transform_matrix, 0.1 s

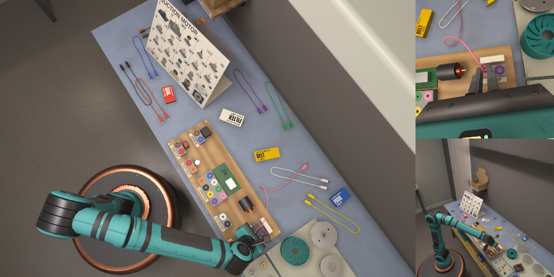R 365 -574 76, 56 -17 -81, -30 -95 -1, 11. Base. Camera 328 -370 1268, 18 14 -97, 57 -82 -1
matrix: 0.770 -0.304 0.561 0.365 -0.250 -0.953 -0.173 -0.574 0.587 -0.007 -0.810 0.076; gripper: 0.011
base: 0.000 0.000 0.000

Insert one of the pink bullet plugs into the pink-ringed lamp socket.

matrix: 0.770 -0.303 0.561 0.364 -0.250 -0.953 -0.172 -0.575 0.587 -0.008 -0.810 0.066; gripper: 0.000
